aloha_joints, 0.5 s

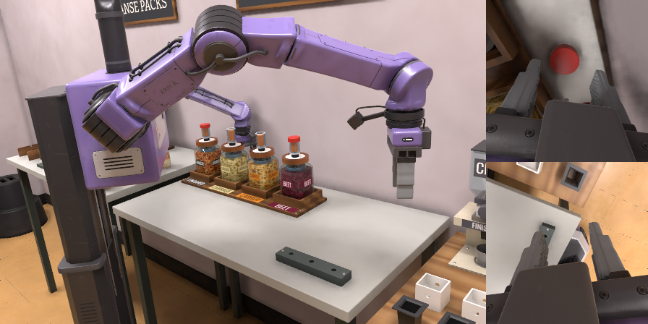R joints 128 27 19 65 -10 -82 44, 616 -359 262, 0 0 -100, -28 -96 0, 51. L joints 26 92 124 89 -68 -71 117, 381 581 45, 0 0 -100, 98 18 0, 62. Torso joints 800. Base. Camera 264 -1122 593, 6 95 -30, 99 -9 -9
[0.452, 1.600, 2.167, 1.552, -1.191, -1.233, 2.039, 0.65, 2.239, 0.463, 0.328, 1.131, -0.176, -1.430, 0.772, 0.54, 0.800, 0.000, 0.000, 0.000]

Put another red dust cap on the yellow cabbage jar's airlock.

[0.449, 1.514, 2.121, 1.473, -1.250, -1.170, 2.008, 0.65, 2.241, 0.464, 0.327, 1.133, -0.177, -1.429, 0.772, 0.54, 0.800, 0.000, 0.000, 0.000]
